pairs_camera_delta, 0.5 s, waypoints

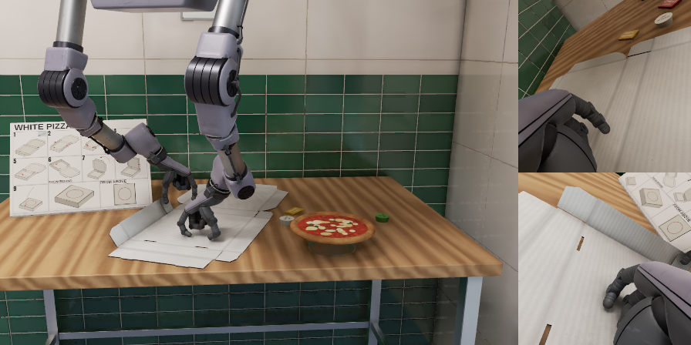R -157 176 1361, 6 98 18, -85 -5 53, 33, tips 15 13 111, 24 78 110, 5 44 74, -11 40 66, -27 37 59. L -247 79 1577, 0 97 24, -88 11 -46, 47, tips 16 -4 124, 24 -90 125, 5 -44 74, -11 -40 66, -27 -38 60. Base. Camera 506, 0 -97 -24

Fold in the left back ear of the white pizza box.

R: position x=+10 y=+17 z=-5 rotation rx=-1.1 ry=+0.0 rz=-3.1 grip=+1 thumb thumb_x=-1 thumb_y=+0 thumb_z=+0 index index_x=+0 index_y=+0 index_z=+7 middle middle_x=+0 middle_y=+0 middle_z=+0 ring ring_x=+0 ring_y=+0 ring_z=+0 little little_x=+0 little_y=+0 little_z=+0 | L: position x=+2 y=-25 z=-28 rotation rx=+0.1 ry=+6.6 rz=+1.7 grip=+3 thumb thumb_x=-1 thumb_y=+3 thumb_z=+0 index index_x=+0 index_y=+0 index_z=+0 middle middle_x=+0 middle_y=+0 middle_z=+0 ring ring_x=+0 ring_y=+0 ring_z=+0 little little_x=+0 little_y=+0 little_z=+0 | base forward=+0 left=+0 turn_left=+0.0
